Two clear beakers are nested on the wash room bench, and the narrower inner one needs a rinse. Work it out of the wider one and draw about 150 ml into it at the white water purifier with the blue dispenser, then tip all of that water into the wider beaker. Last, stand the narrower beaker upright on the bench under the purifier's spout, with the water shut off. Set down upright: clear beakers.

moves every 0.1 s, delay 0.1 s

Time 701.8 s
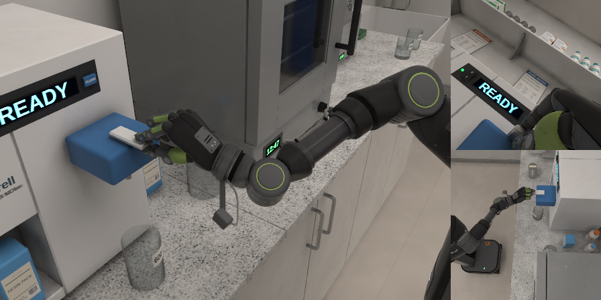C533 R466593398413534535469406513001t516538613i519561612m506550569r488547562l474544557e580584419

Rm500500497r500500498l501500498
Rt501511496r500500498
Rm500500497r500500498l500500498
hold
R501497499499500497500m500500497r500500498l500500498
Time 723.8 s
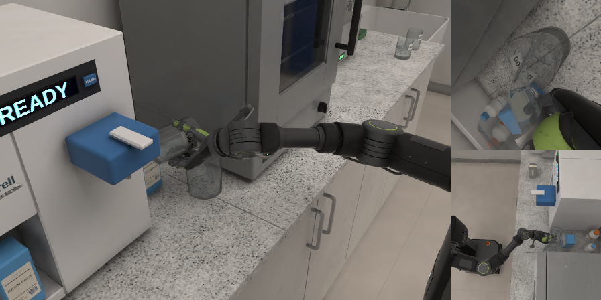C533 R469636469414483549487598512074t516505614i525597610m506594614r488594611l472590595e585628449

R505497502491500511500
R506497503490500512500
R506497504489500513500
R507498504489499513500
R507498504489500513500
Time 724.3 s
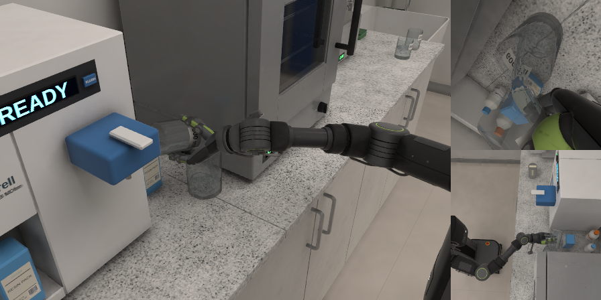C533 R472635471418475552467594495074t516505614i525597610m506594614r488594611l472590595e591632453

R506499503491500511500
R504498502493500509500
hold
hold
hold
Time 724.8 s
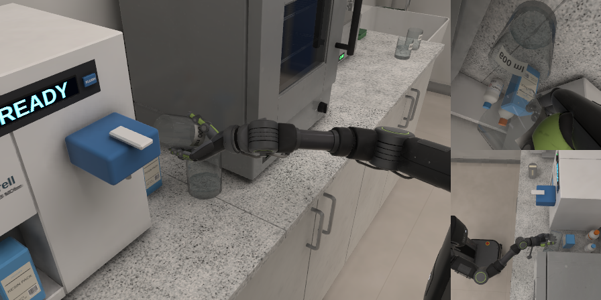C533 R474635472422471555456589485074t516505614i525597610m506594614r488594611l472590595e594635454

hold
hold
hold
hold
R500499498
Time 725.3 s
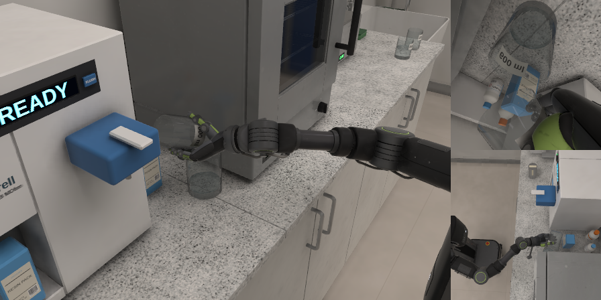C533 R474635472422471555456589485074t516505614i525597610m506594614r488594611l472590595e594635454

hold
hold
R500499499
hold
hold
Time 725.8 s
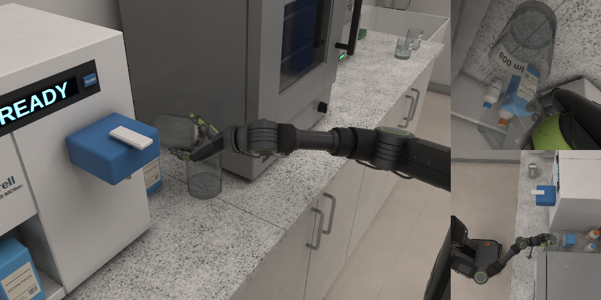C533 R474635472422471555456589485074t516505614i525597610m506594614r488594611l472590595e594635454

hold
R501498498502500498500
R501497498505500494500
R501495499509500490500
R502494499511500487500
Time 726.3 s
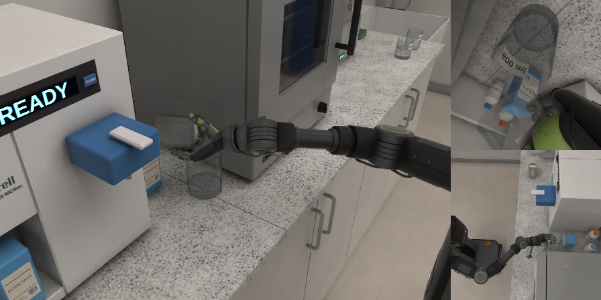C533 R474634472420473553463592491074t516505614i525597610m506594614r488594611l472590595e593633454

R502494498513500485500
R503494497513500485500e493489497
R502495494514499485500e493491496
R502496491515498486500
R502498486516497487500
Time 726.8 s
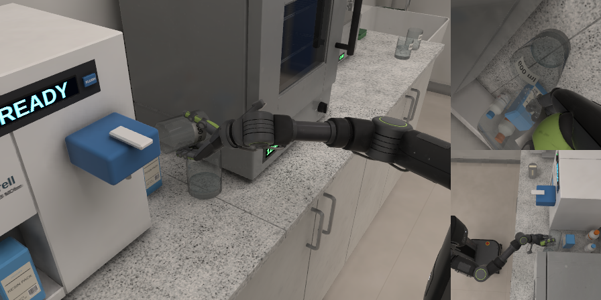C533 R475633471413482547487598513074t516505614i525597610m506594614r488594611l472590595e590627453

R502500482516496488500
R502503479516495489500
R502504477516494490500
R502507473516493491500
R502508471517493492500
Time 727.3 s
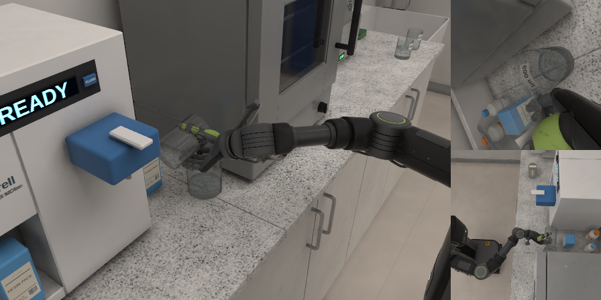C533 R475635461407487534502592539074t516505614i525597610m506594614r488594611l472590595e589625452

R501510470517492492500
R500511470517492492500
R497512471516492492500
R495513471517492492500
R493513471517491492500
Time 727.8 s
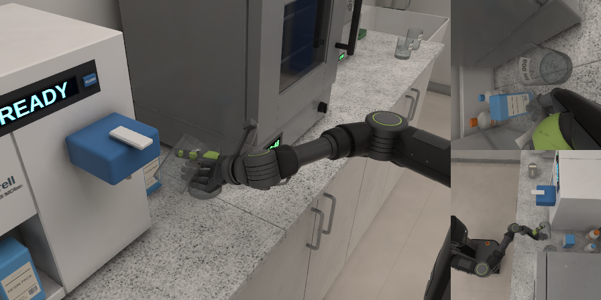C533 R474641447402493518506576564074t516505614i525597610m506594614r488594611l472590595e586624450

R491513471517491492500
R489513472516492492500e486503487
R488513472517492492500
R487513472517492492500
R486512473517491492500
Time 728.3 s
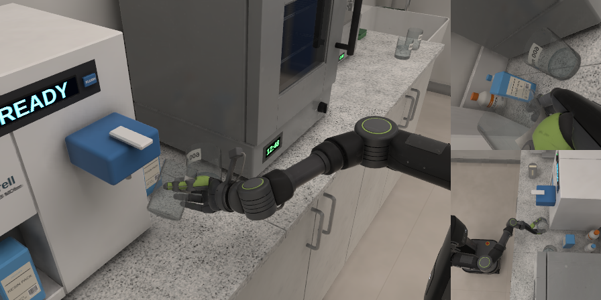C533 R469648433400503504505554584074t516505614i525597610m506594614r488594611l472590595e579625443

R485512473517491492500
R486512473516492492500
R486512472516492492500
R486512472517492492500
R486512472517491492500
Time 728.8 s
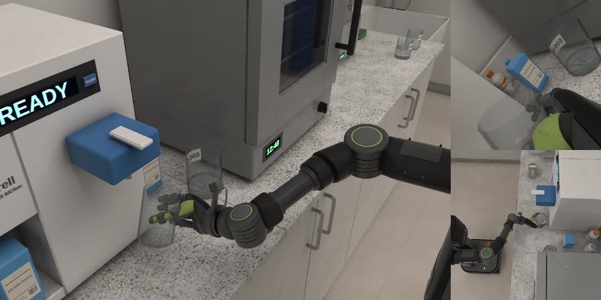C533 R461655420402517492497528596074t516505614i525597610m506594614r488594611l472590595e571625433

R487511472517491492500
R489510473516492492500
R491510476514493493500
R494510481511495495500
R496510486508496496500
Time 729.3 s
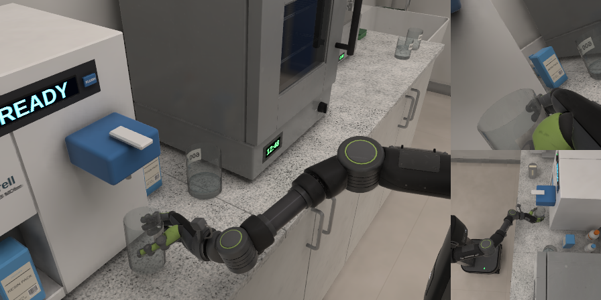C533 R456661408406532486487504599074t516505614i525597610m506594614r488594611l472590595e566626423

R498511492
R500512496502499499500
R501512498
R501510499
R501507499
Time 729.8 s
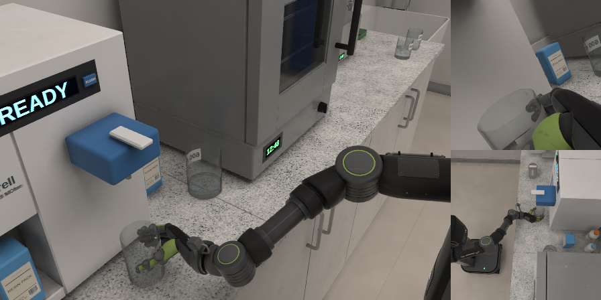C533 R455667406407534486485500599074t516505614i525597610m506594614r488594611l472590595e566629420

hold
hold
hold
hold
Rt500514500i500495501m500494500r500498500
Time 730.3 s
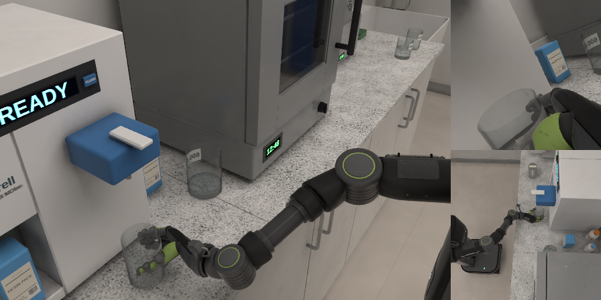C533 R455668405407534486485500599074t516505614i525597610m506594614r488594611l472590595e566629419

Rt499500500i500499500m500499500r499500500l500501500
Rt500499500i500501499m500501500r500501500
Rt500499500i500503499m500502500l500502499
Rt500499500i500503499m500502500l500502499
Rt500498499i500504498m500503500r500500501l500503499
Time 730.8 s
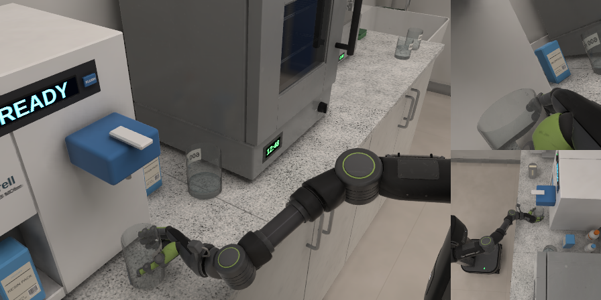C533 R455668405407534486485500599080t516502614i525599609m506596614r488595611l472591594e566629419

Rt500490496i500510495m500512497r500512496l499508495
Rt500488495i500510495m500513496r500515494l498511494
Ri500507497
Rt500495498i500501500
R506497501m500502499
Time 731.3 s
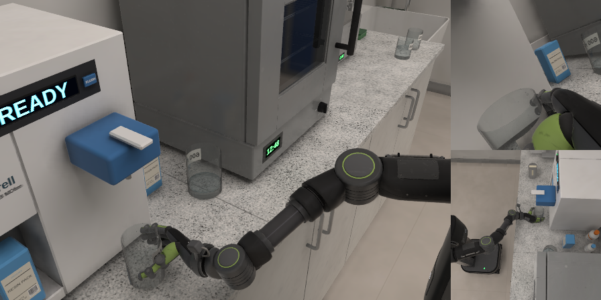C533 R455668405407534486485500599084t516491609i525609605m506609610r488610606l470601589e566629419

R515494502l499503498
R525489504l499503498e511488528
R534485504l499503498e514487533
R539480504
R539475501
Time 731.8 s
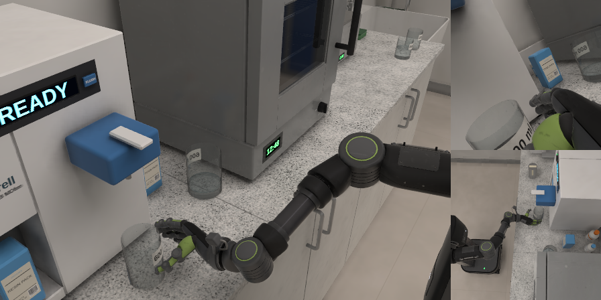C533 R467663407407534486485500599084t516490609i525608606m506610610r488610605l469604586e570624432

R539469498
R539463494
R539459492
R537459491
R532464492
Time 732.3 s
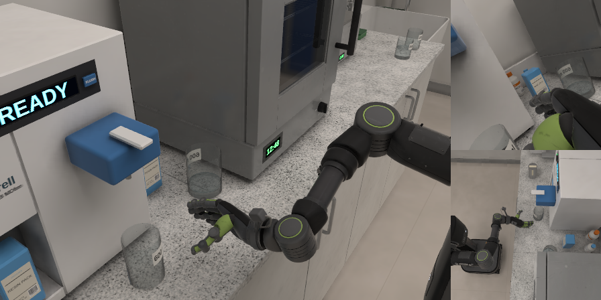C533 R486646405407534486485500599084t516490609i525608606m506610610r488610605l469605586e579612442

R526471493
R517481496
R508491497
hold
hold
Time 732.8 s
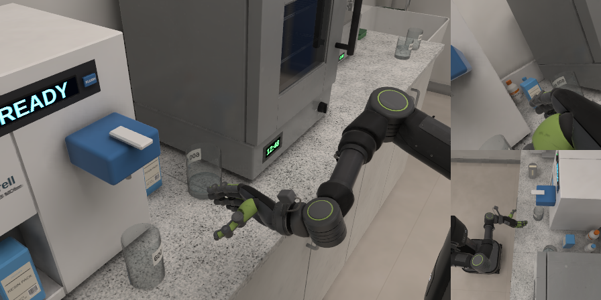C533 R493638404407534486485500599084t516490609i525608606m506610610r488610605l469605586e583608444

hold
R500499499
hold
hold
hold
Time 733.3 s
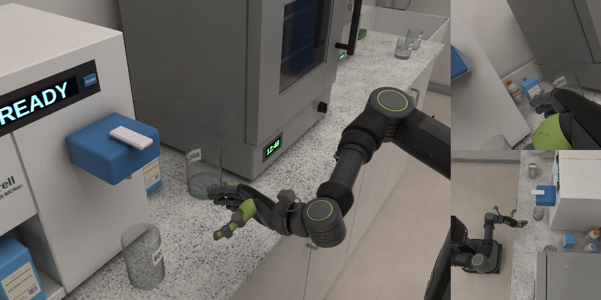C533 R493638404407534486485500599084t516490609i525608606m506610610r488610605l469605586e583608444

hold
hold
hold
hold
hold
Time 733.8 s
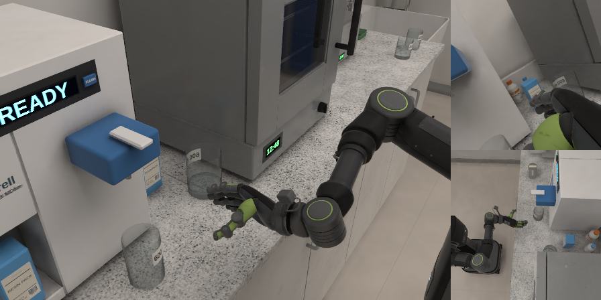C533 R493638404407534486485500599084t516490609i525608606m506610610r488610605l469605586e583608444

hold
hold
hold
hold
hold
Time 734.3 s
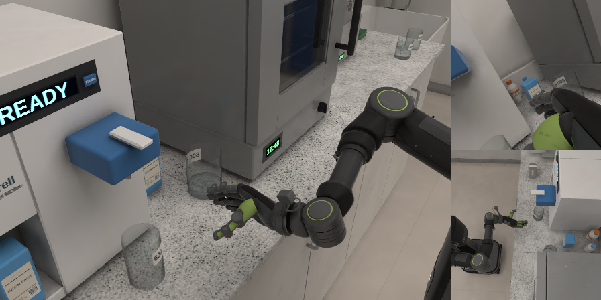C533 R493638404407534486485500599084t516490609i525608606m506610610r488610605l469605586e583608444

done
